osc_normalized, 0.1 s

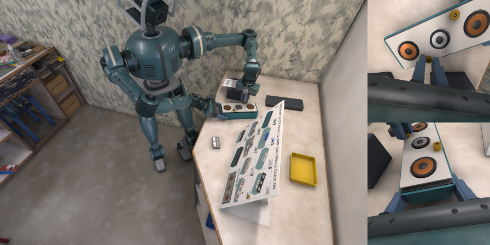R 330 266 17, 35 80 -49, 91 -41 0, 80. L 347 375 74, 0 0 -100, -85 -52 0, 14. Base. Camera 987 -227 830, -63 23 -74, 40 91 -6

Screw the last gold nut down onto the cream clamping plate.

[0.000, 0.000, 0.000, 0.000, 0.000, 0.000, -0.27, 0.000, 0.000, 0.000, 0.000, 0.000, -0.346, 0.99, 0.000, 0.000, 0.000]
